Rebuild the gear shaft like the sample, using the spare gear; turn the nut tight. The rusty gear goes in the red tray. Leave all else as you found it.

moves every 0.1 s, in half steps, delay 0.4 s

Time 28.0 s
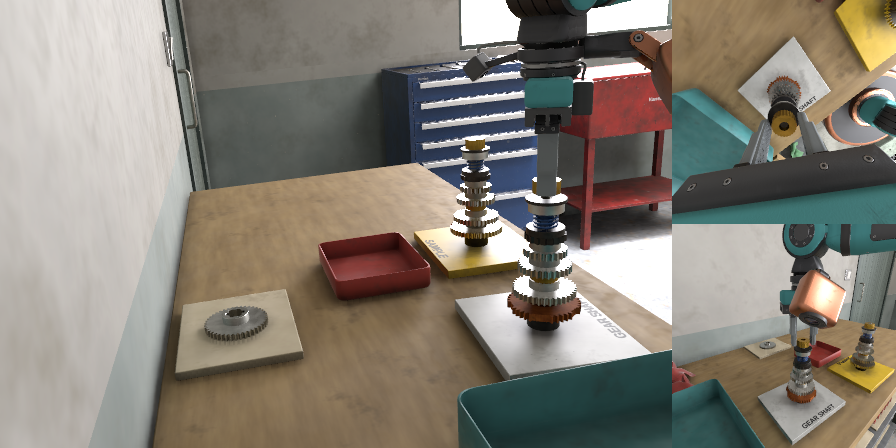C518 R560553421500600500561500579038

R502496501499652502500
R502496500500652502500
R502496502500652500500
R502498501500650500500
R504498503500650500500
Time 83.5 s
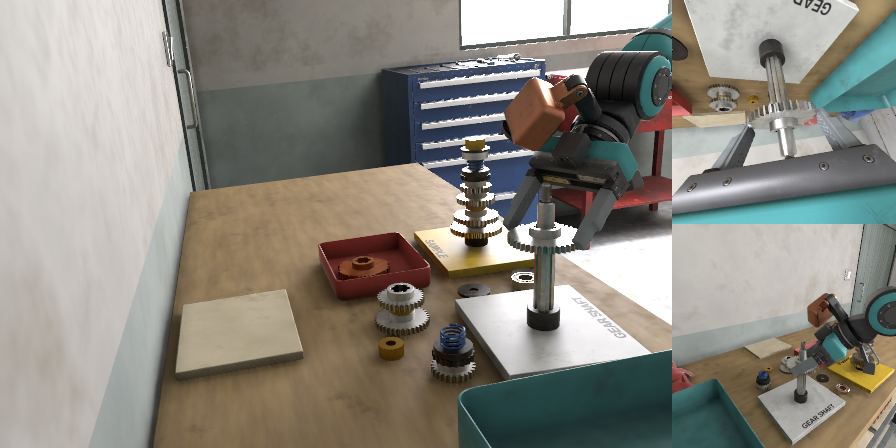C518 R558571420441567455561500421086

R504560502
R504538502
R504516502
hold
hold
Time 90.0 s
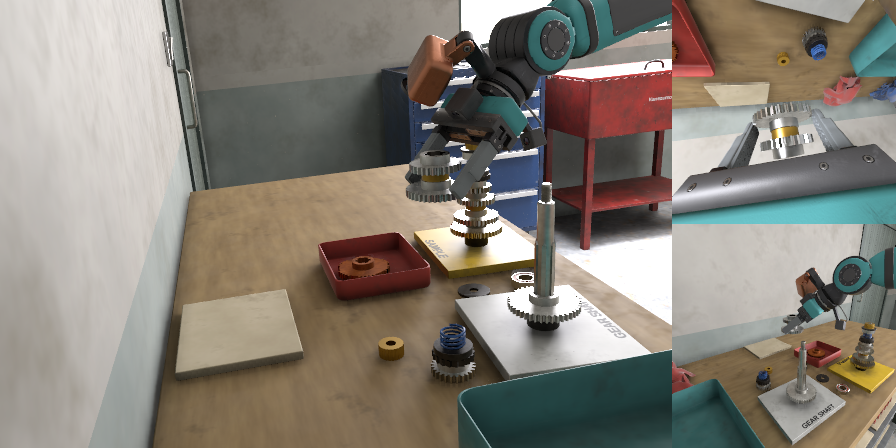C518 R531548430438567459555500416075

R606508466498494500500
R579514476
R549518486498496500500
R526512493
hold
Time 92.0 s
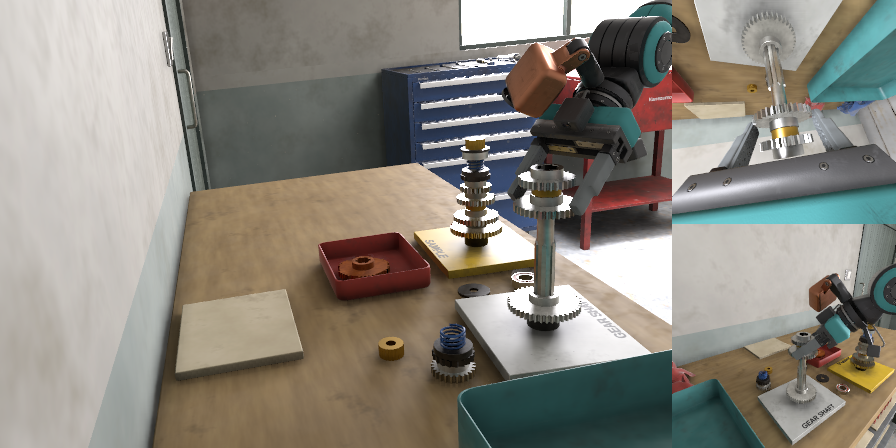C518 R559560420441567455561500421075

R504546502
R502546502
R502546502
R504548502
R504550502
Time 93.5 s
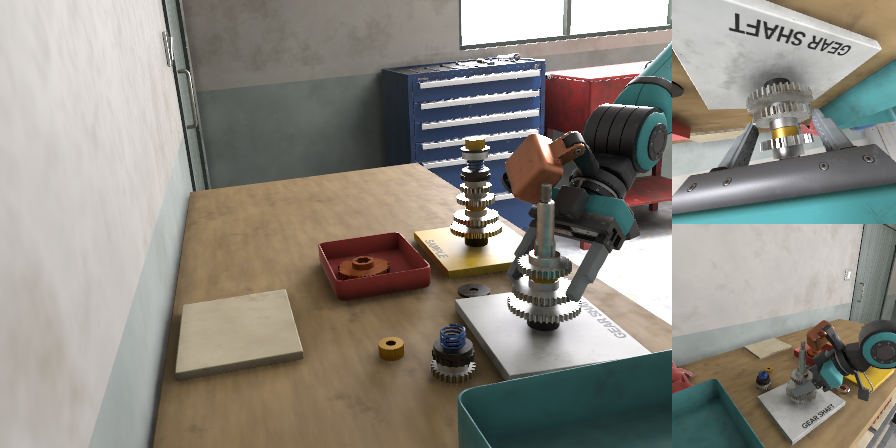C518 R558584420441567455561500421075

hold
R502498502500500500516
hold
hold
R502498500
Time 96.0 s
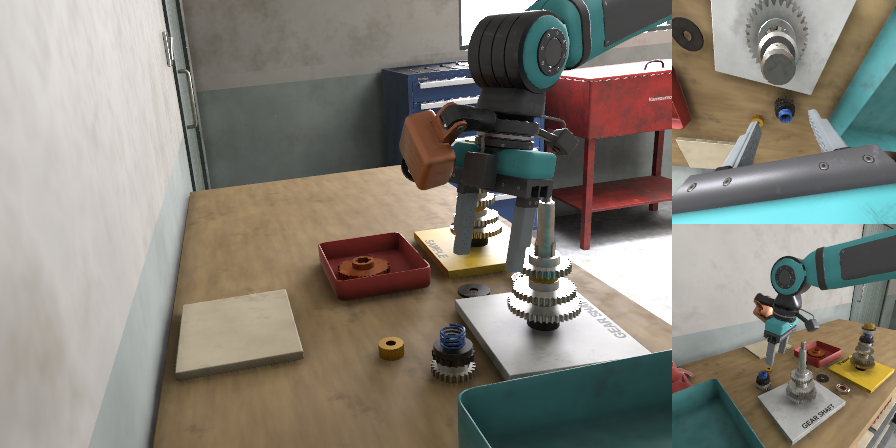C518 R536574409487599491560500420067

hold
R500500500
hold
hold
hold
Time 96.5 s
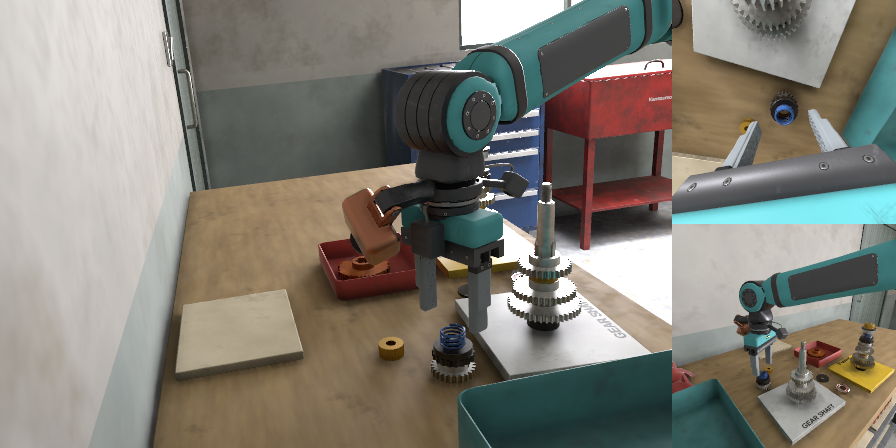C518 R528584404500600500559500420067

R502504501
R502514501500502500500
R504534501
R504552501
R504564501
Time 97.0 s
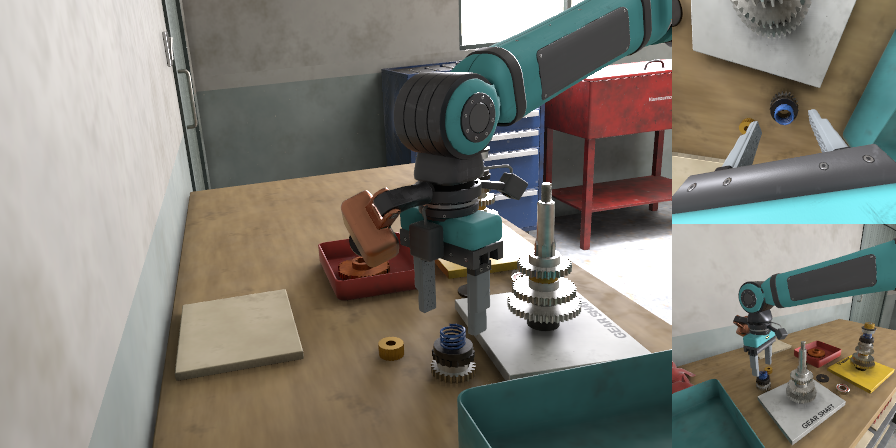C518 R528584404500600500559500420067

R502566501500502500500
R502556501
R502540501
hold
hold
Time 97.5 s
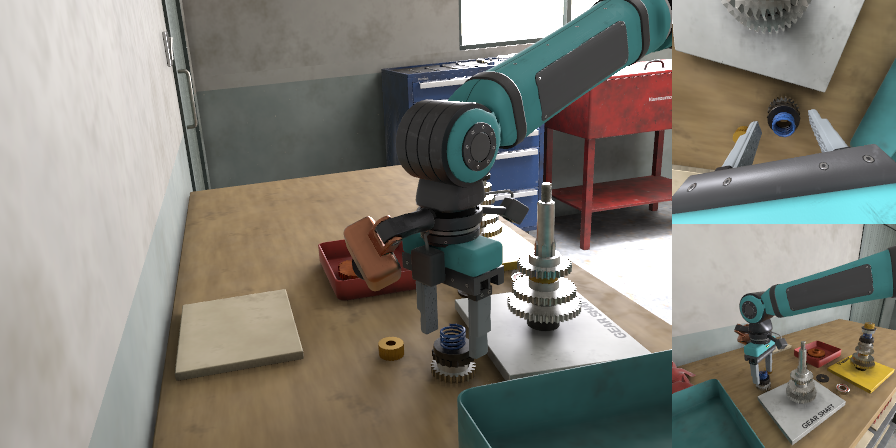C518 R528596404500600500558500419067

hold
R502498501499500502460
R502498501499500502460
R502498501500500500460
R502496501500500500490
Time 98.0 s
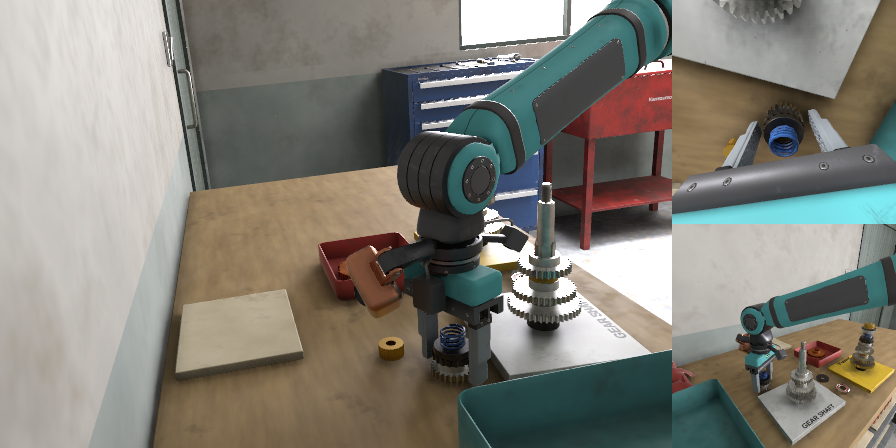C518 R528600404500600500558500419067

R502494501500500500490
R502486501500500500490
R502470501
R505442503
R508412503
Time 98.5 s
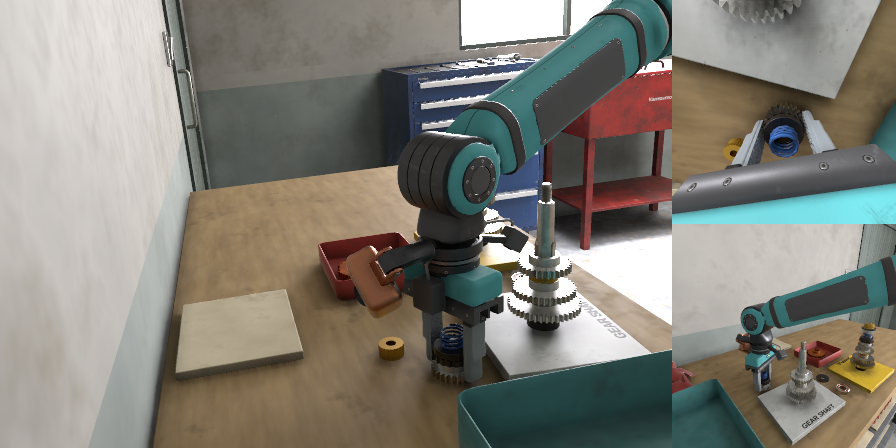C518 R528600404500600500558500419051

R514382508
R517360510500498500500
R522350514
R527346514
R532348518500498500500
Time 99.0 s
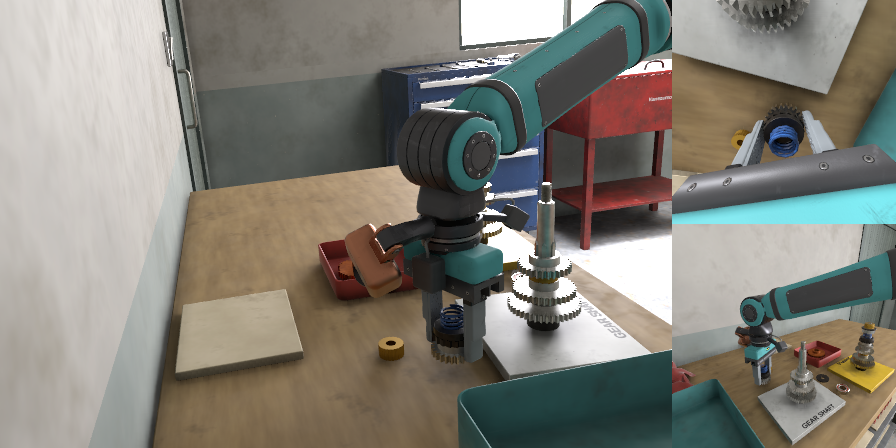C518 R529589404500600500558500419051

R541352522
R556362531
R570380539500498500500
R586412548
R597446554500498500500
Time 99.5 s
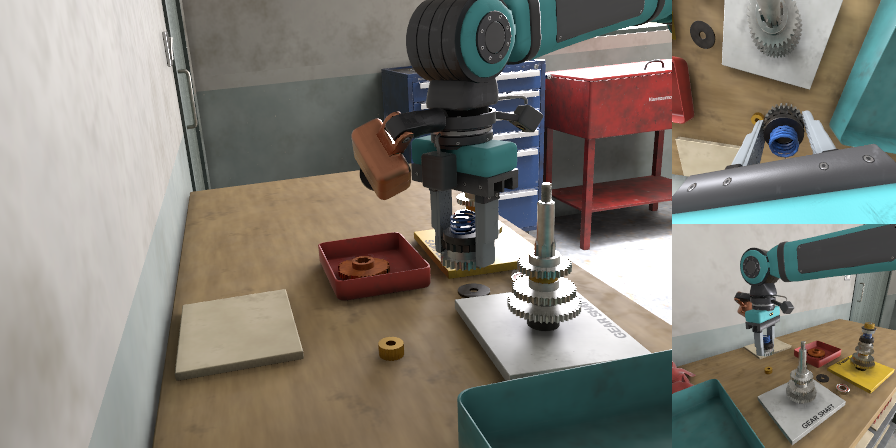C518 R534560407500600500559500419051

R600478557500498500500
R597500554
R576512542500498500500
R550516527
R525512514
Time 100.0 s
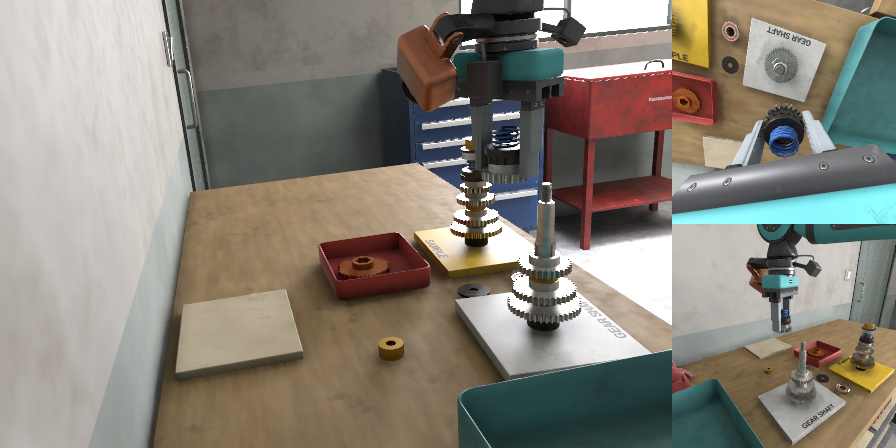C518 R550544416500600500560500420051

R511506506
hold
hold
hold
hold
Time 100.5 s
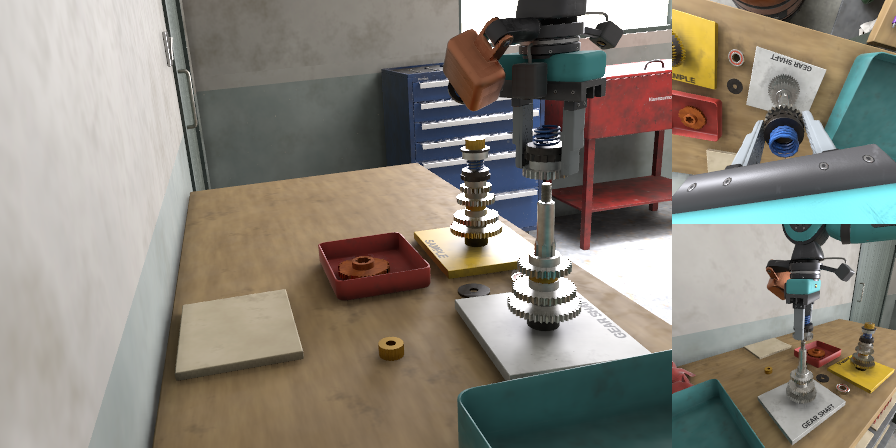C518 R560547421500600500561500420051

R503506502
R503516502
R503530502
R502540501
R503546502
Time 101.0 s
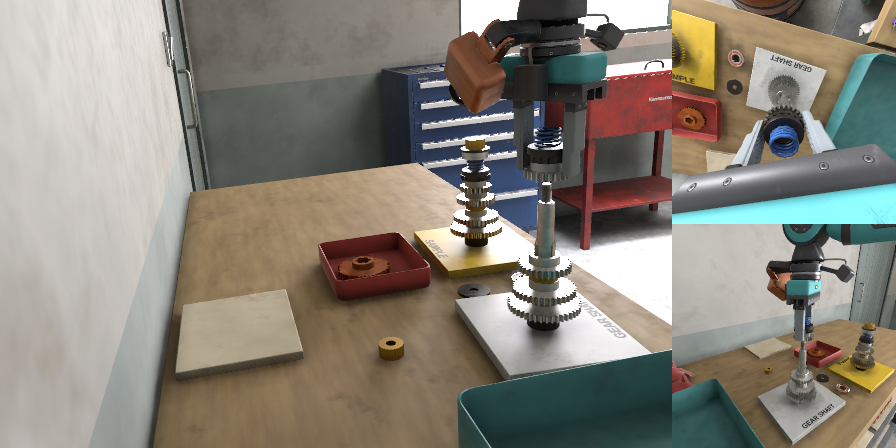C518 R560547421500600500561500421051

R503548502
R503546502
R503546502
R502546501
R502548501
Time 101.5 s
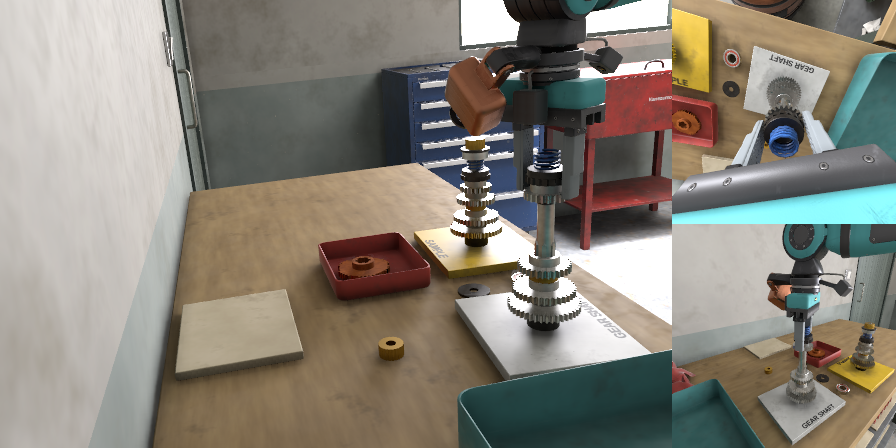C518 R560557421500600500561500421051

R502546501
R502544501
R502536501
R503524502
R503512502
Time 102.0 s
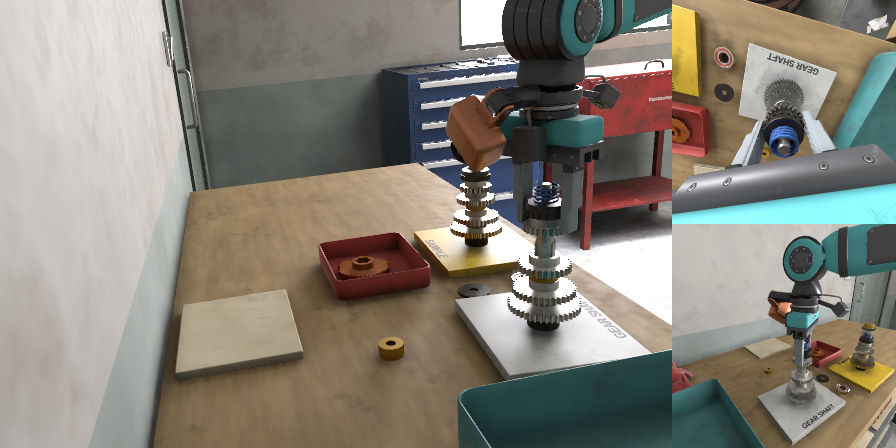C518 R560566421500600500561500421051

hold
hold
hold
R502498501500500500516
hold
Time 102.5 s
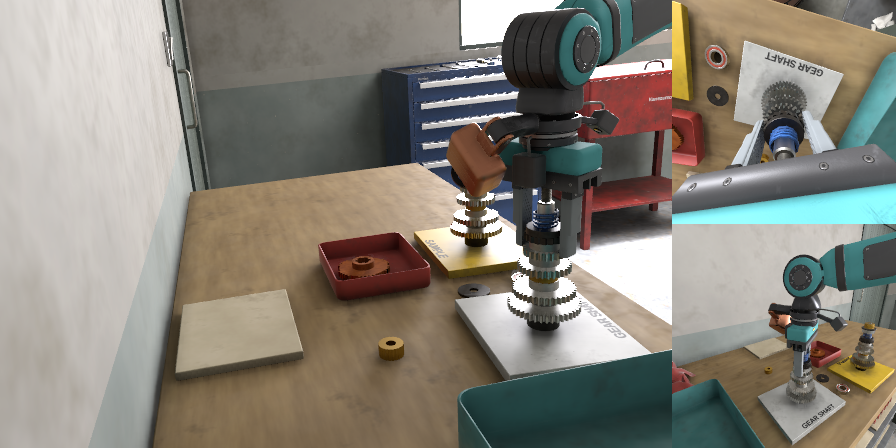C518 R560572421500600500561500420051

hold
hold
R502490501
R502476501
R502446501
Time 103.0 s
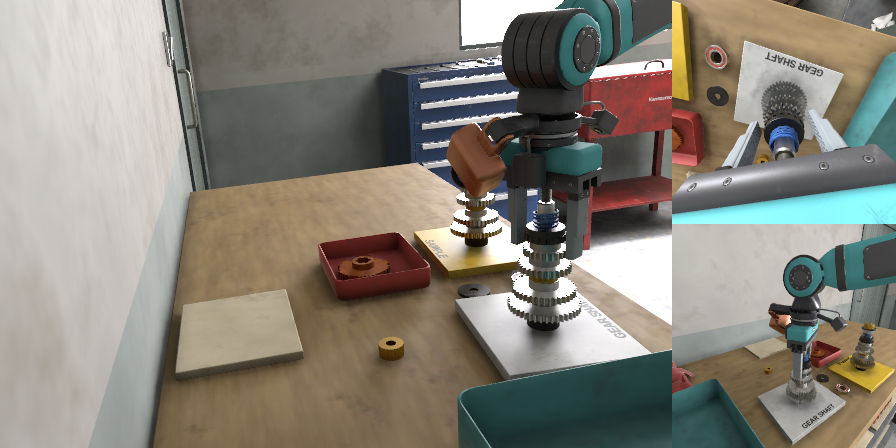C518 R560572421500600500561500420067

R504412501
R503388502
R504382505
R506396525500498500500
R510420556
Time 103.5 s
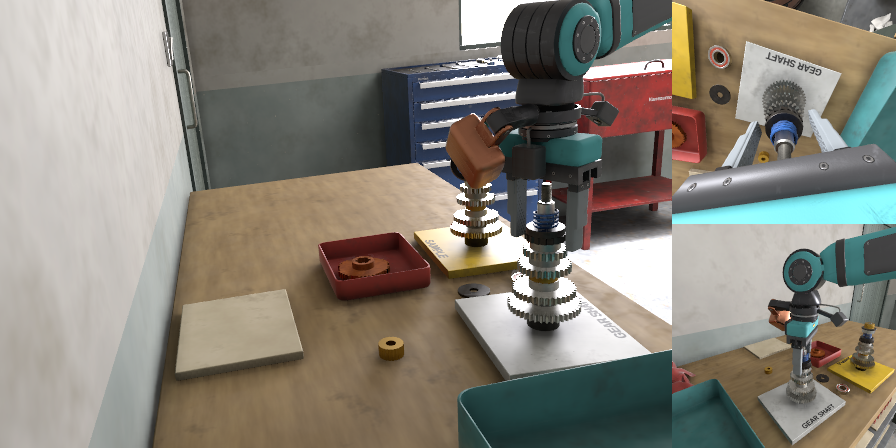C518 R560564421500600500561500420067

R515448589500494500500
R517478615500494500500
R518516620500492500500
R517554613500492500500
R516590598500490500500
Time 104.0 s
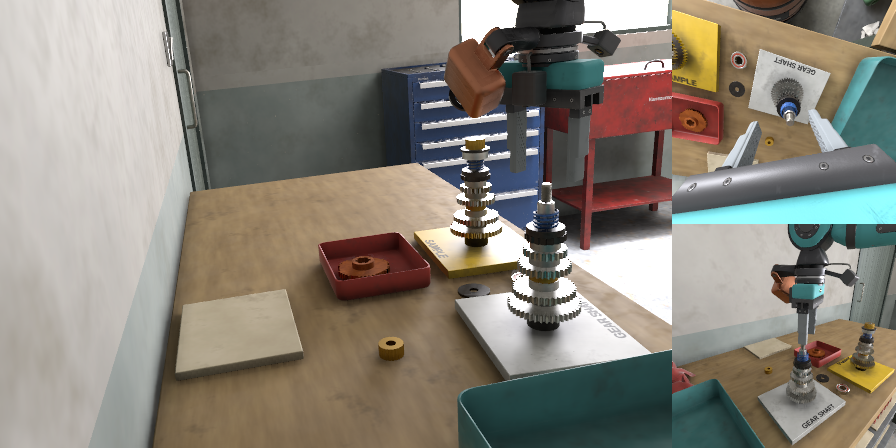C518 R561547428500600500562500421067

R513614581502490501500
R512626566502490501500
R510634555501492501500
R508634545500492500490
R507634539500492500500
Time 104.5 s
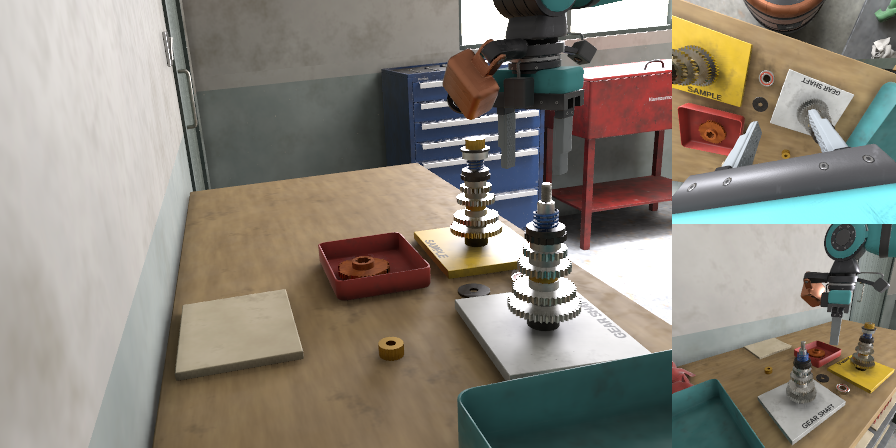C518 R564558448500600499566499425067

R506618531
R506592523501494501500
R506558514
R503528508
hold
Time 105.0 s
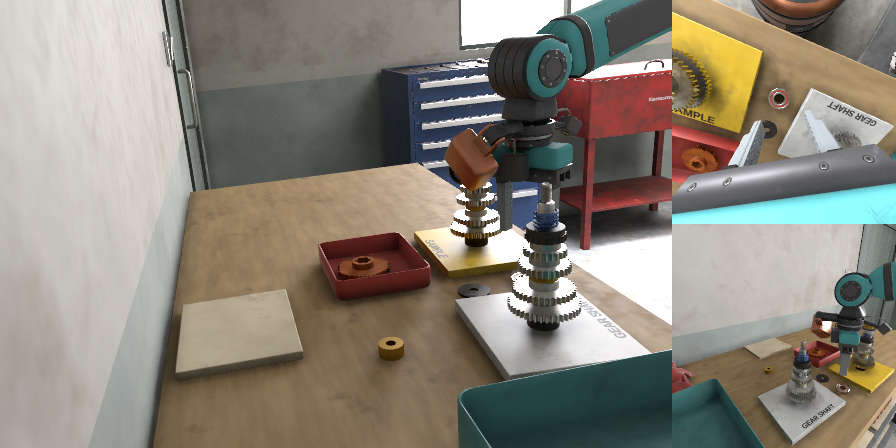C518 R565584458501600500570499429057

hold
hold
R503504500
R503514500
R504530501
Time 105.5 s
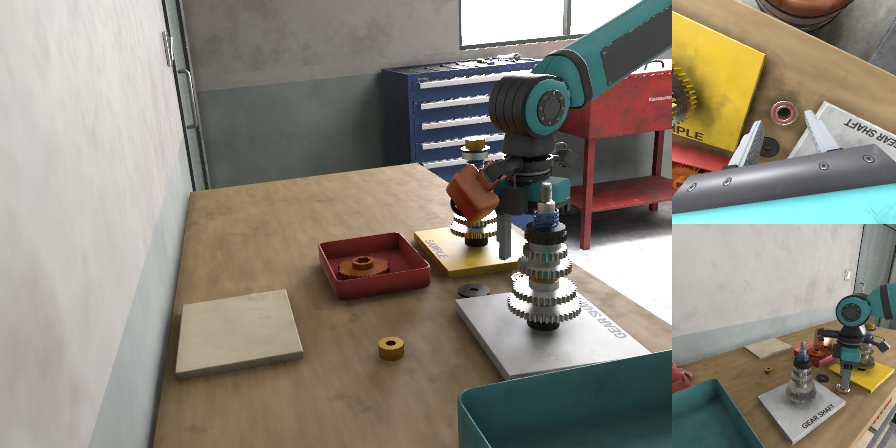C518 R565592459500600500572500430057

R504542501
R504542501
R501534501
hold
R501508501
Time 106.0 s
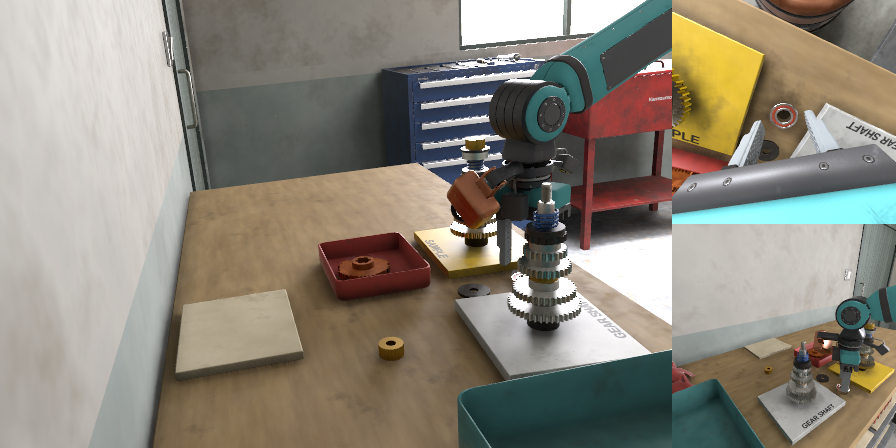C518 R565597459500600500572500430057

hold
R503498500499500501460
R501498501499500501460
R501498501500500500460
R501498501500500500460
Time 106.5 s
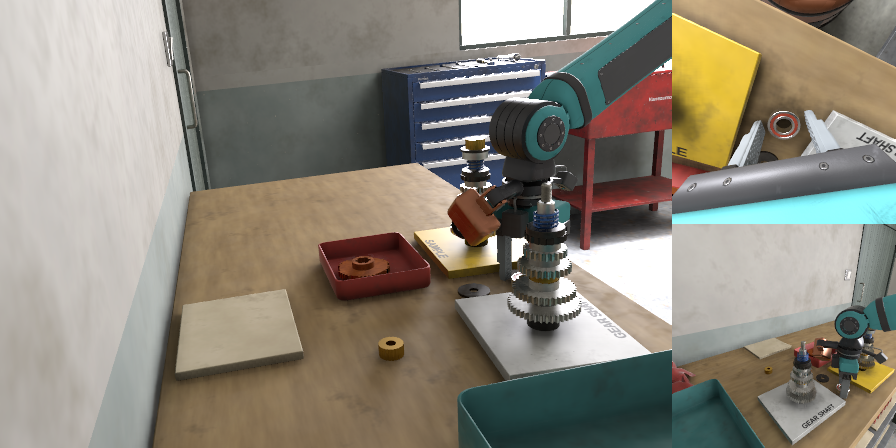C518 R566601459500600500572500430057

R501496501
R503484500
R503468500
R501436496
R500406492500502500500
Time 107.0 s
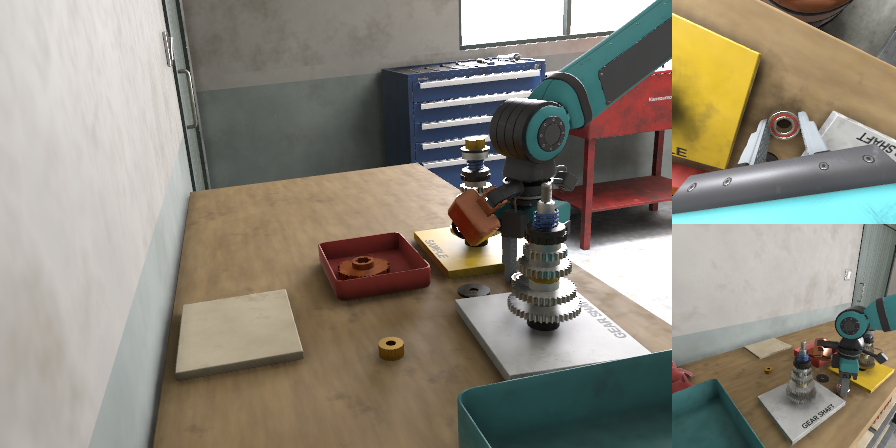C518 R566601459500600500572500430040

R500382486500504500500
R497366480500506500500
R497362475500508500500
R497360469499508499500
R498364462499508499500
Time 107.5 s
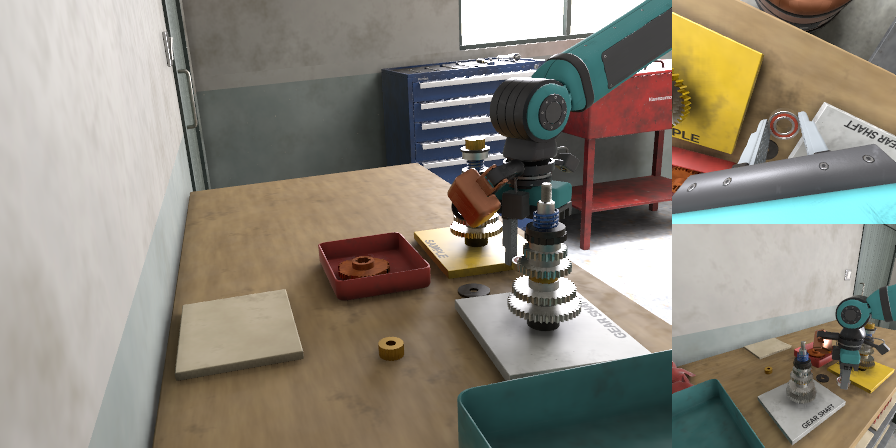C518 R565589458500600500571500430040

R496366455500508500500
R493374442500508500500
R492384428500508500500
R490410409500508500500
R488438392500508500500
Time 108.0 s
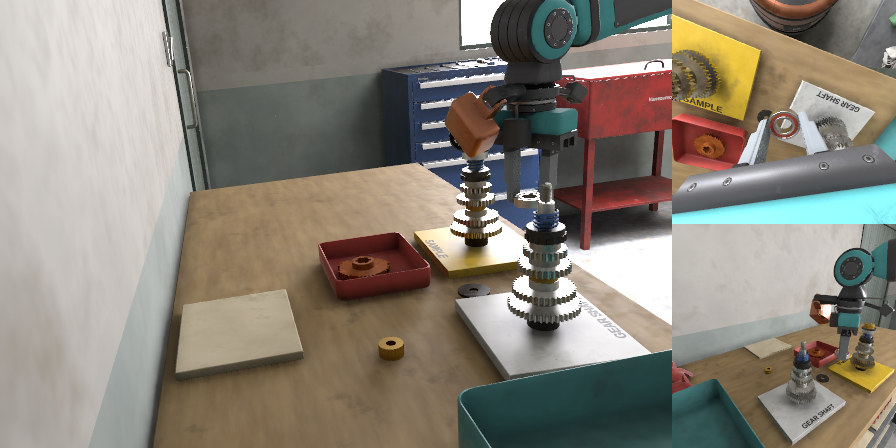C518 R564562452500600500567500426040

R486472383
R486496385498506499500
R489512409
R495520439
R498514470
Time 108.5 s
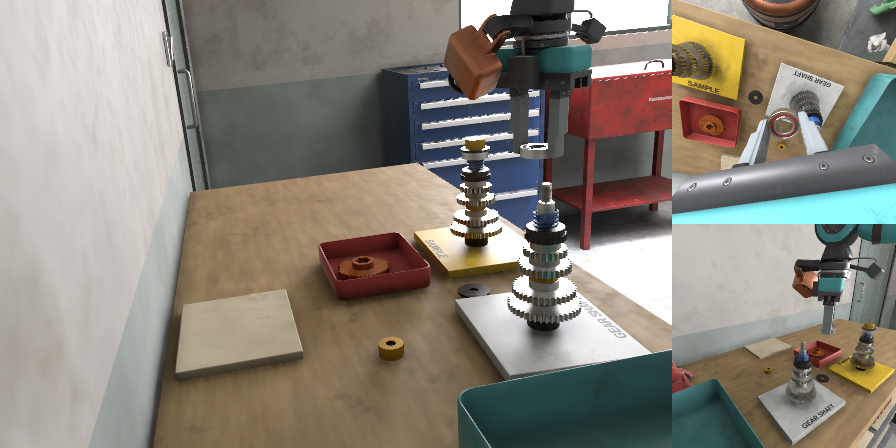C518 R562545434500600501563501422040

hold
hold
hold
R502508501
R503516502
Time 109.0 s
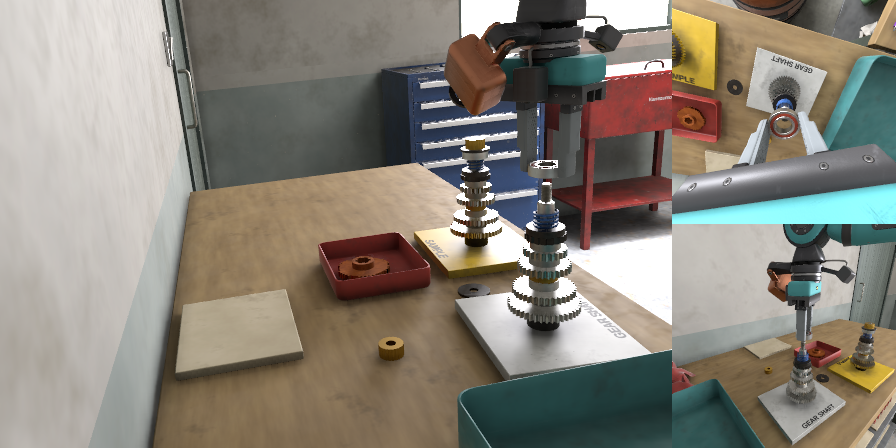C518 R560548421500600500562500421040

R503530502
R503536502
R503538502
R502534501
R502528501
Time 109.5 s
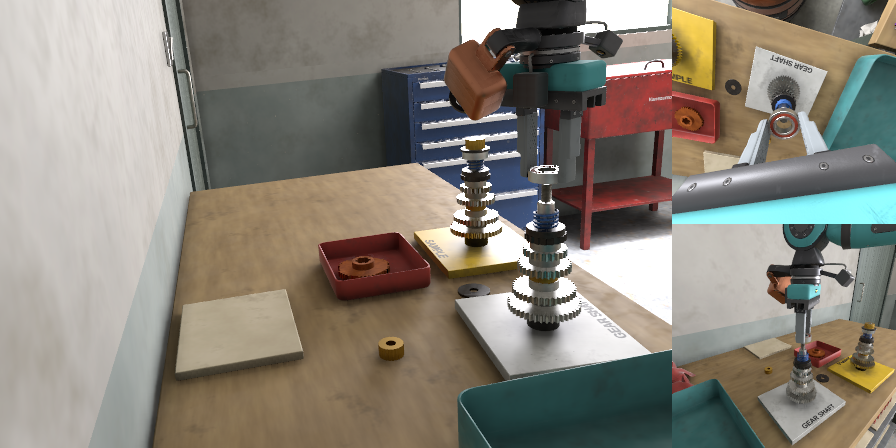C518 R560550421500600500562500421040

R502524501
R502522501
R502528501
R502532501
R502534501
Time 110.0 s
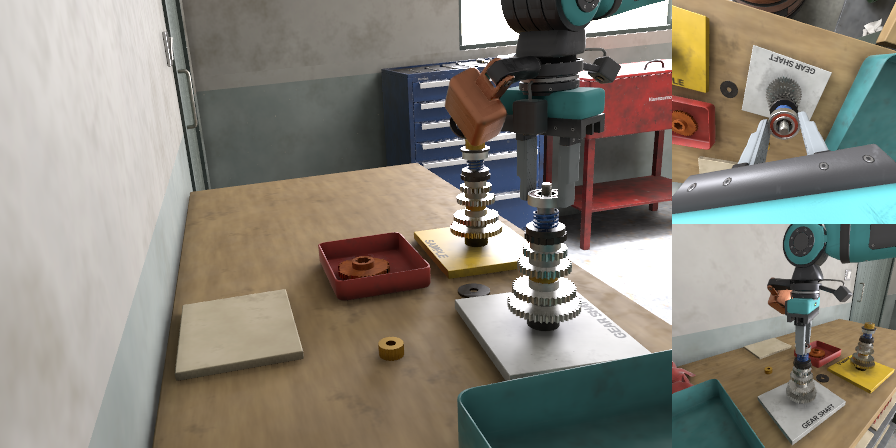C518 R560557421500600500562500421040

hold
R503524500
hold
hold
R502518501
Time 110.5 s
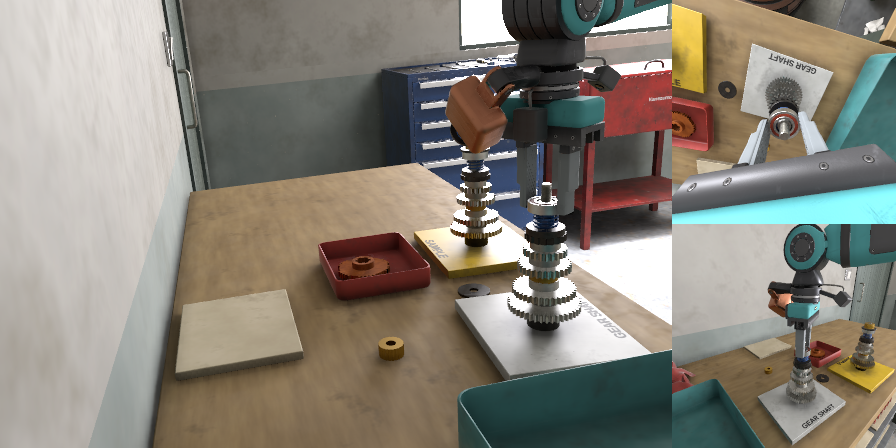C518 R560559421500600499562500421040

R502512501
R502504501
R502500501501500498517
R502498501
hold
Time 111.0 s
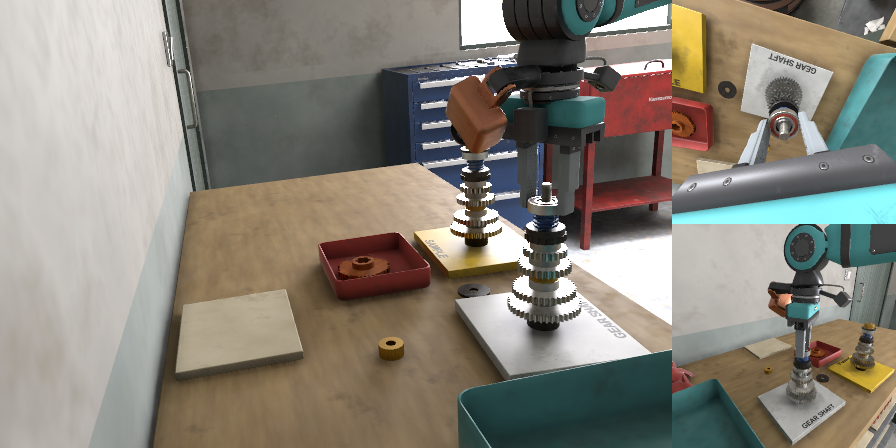C518 R560559421500600499562500421040

hold
R506492502
R504482501
R503466502
R501444506
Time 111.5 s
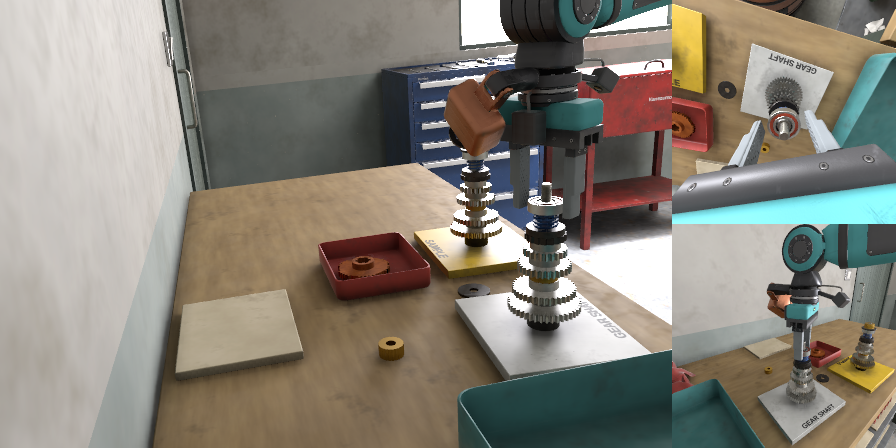C518 R560559421500600500562500421057

R496428515499498502500
R484432543499494502500
R470444573499490502500
R460474601500486500500
R456502611500482500500
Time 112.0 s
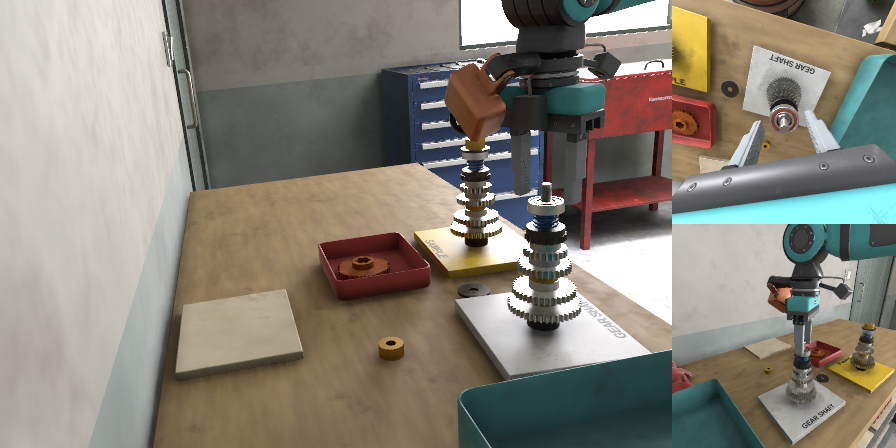C518 R560553422500600500562500421057

R458542606502480501500
R462576594501478501500
R470606579501478501500
R476622564501478501500
R483630552501478501500
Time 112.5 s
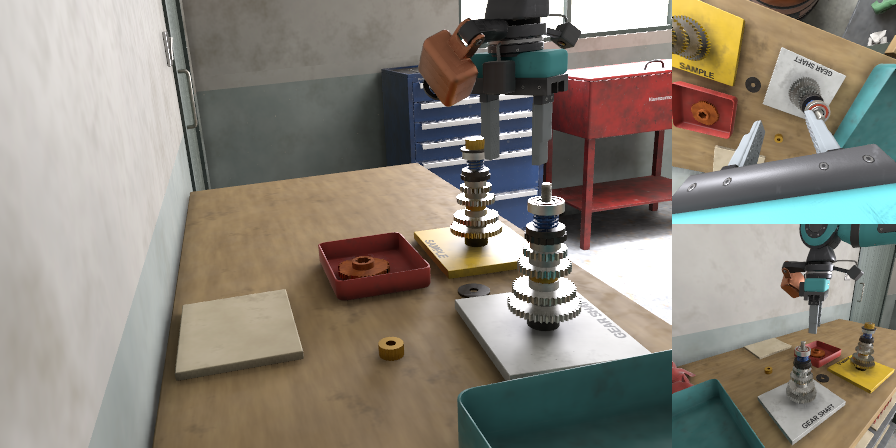C518 R552548439500600499569499428057

R486634542500478500506
R488632536500480500500
R490626530500482500500
R492600523501486502500
R495572518501490502500
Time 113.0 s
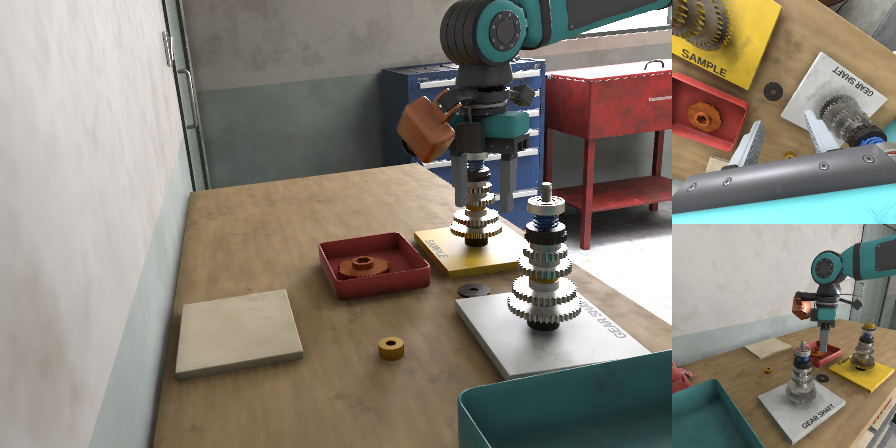C518 R547572451500600500579500439057

R499538510
hold
R501504502
hold
hold
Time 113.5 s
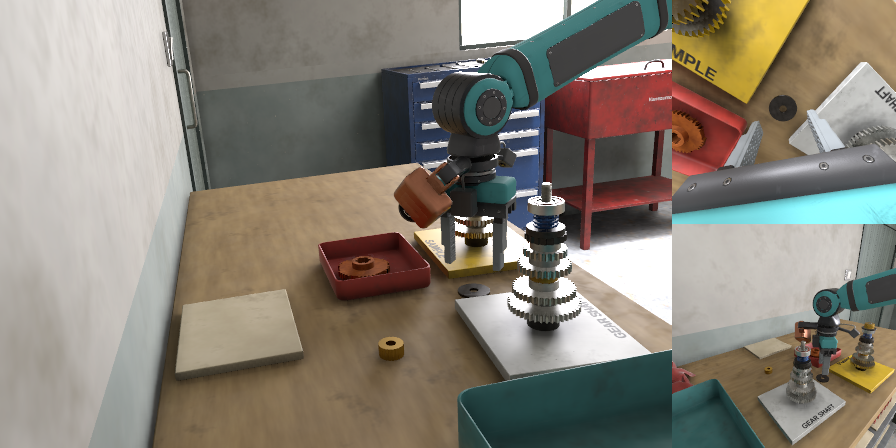C518 R545591456500600500585500447063

hold
R503504501
R503512501
R503530501
R504542502
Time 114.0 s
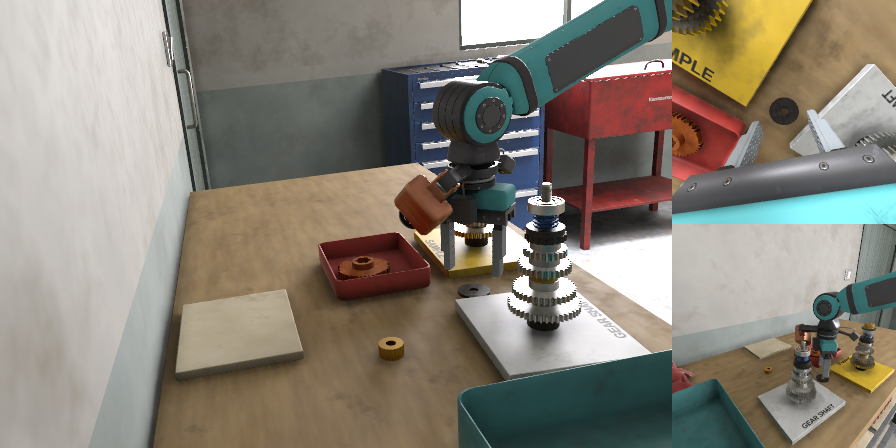C518 R545592456500600500585500447063

R504542502
R503534501
R501518502
hold
hold
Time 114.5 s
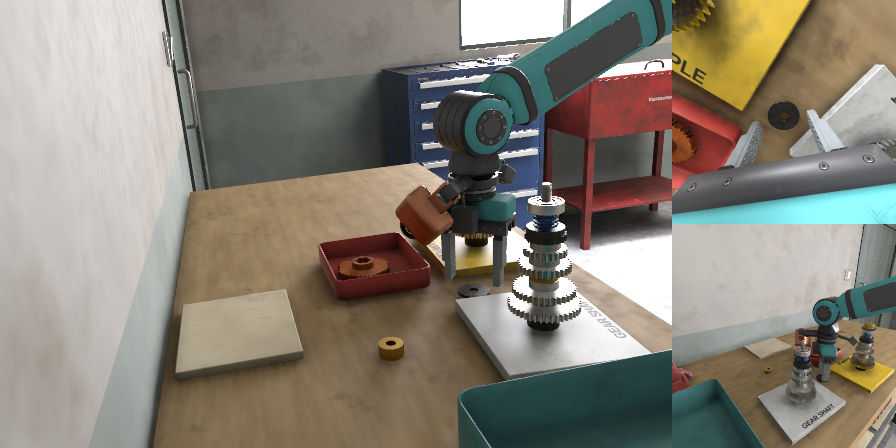C518 R545598456500600500585500447063

R503498501500500500460
R503498501500500500460
R503498501500500500460
R503498501500500500490
R501496502500500500490
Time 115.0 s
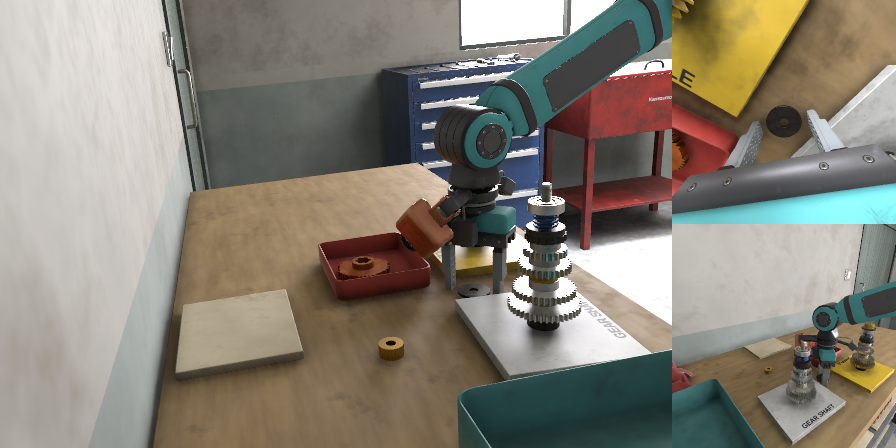C518 R545601456500600500585500447062

R501484502500500500490
R503468501
R503436498498502501500
R506408494498506501500
R507382489500510500500
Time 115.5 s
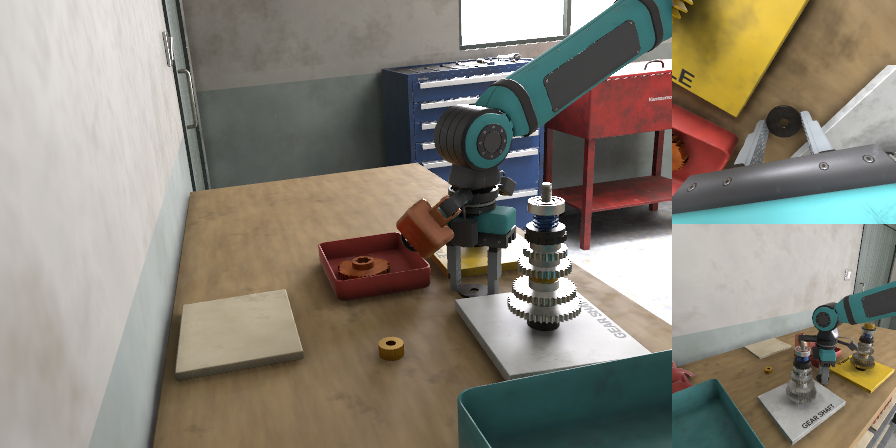C518 R545600456500600500585500447047

R511368484500514500500
R512360478500518500500
R513360474500520500500
R516362468500522500500
R519364460500522500500
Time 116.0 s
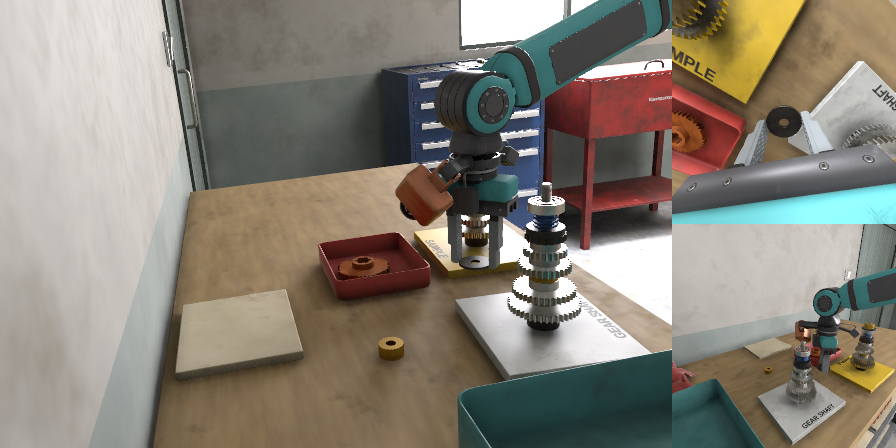C518 R546584454500600500582500443047

R527372447500522500500
R533382434499522498500
R540410417499520499500
R544438403499518499500
R547472393500516500500
